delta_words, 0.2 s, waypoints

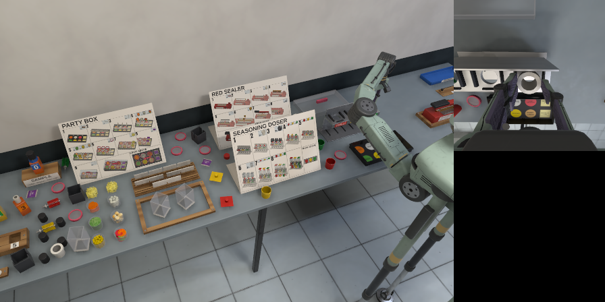R 747 1167 1473, -1 100 0, 93 1 36, 45. Base. Camera 2107, 0 72 69, 100 0 0

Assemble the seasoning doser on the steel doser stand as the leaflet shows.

R down 13 tipaway 0 close 9
